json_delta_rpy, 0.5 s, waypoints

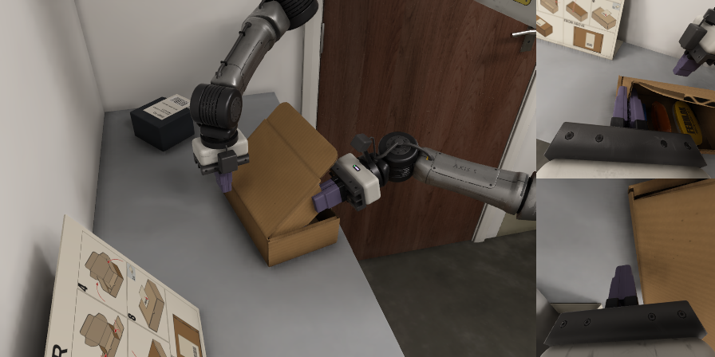R 592 -29 100, 0 0 -100, -100 -9 0, 0. L 448 109 121, 96 9 -26, 9 -100 -1, 2. Base. Camera 743 689 686, -25 -74 -62, -94 33 -1

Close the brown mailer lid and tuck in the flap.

{"right": {"position": {"x": -10.4, "y": 5.9, "z": -45.3}}, "left": {"position": {"x": -0.3, "y": 0.2, "z": 0.1}, "rotation": {"roll": -0.1, "pitch": -0.4, "yaw": 0.0}, "grip": 0.00}}
